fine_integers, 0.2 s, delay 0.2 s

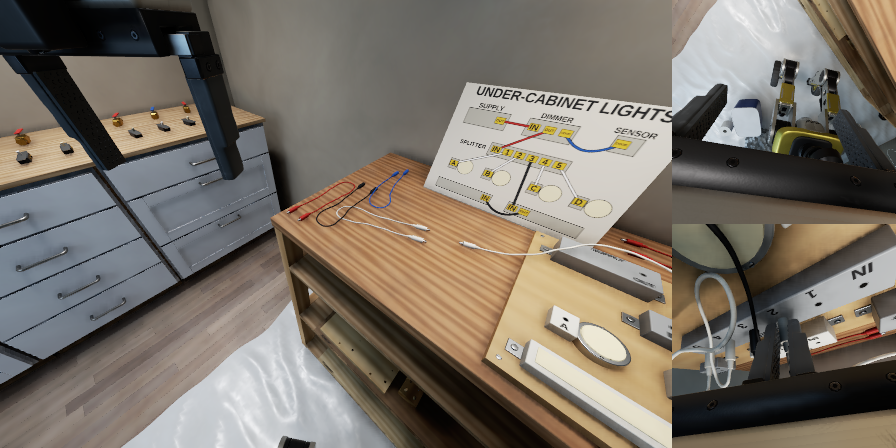R 308 -553 62, 35 -49 -80, 82 57 1, 10. L 284 189 314, 0 0 -100, 0 -100 0, 110. Base. Head 9 41. Camera 122 14 399, 75 11 -66, 15 -99 0
30832,-55274,6222,11790,22546,-3839,1020,28438,18880,31369,31394,29,40,11000,0,0,0,1484,7170

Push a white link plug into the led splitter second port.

30755,-55235,5251,11882,22752,-3751,0,28518,18748,31381,31408,29,23,11000,2,-6,-2,1482,7171
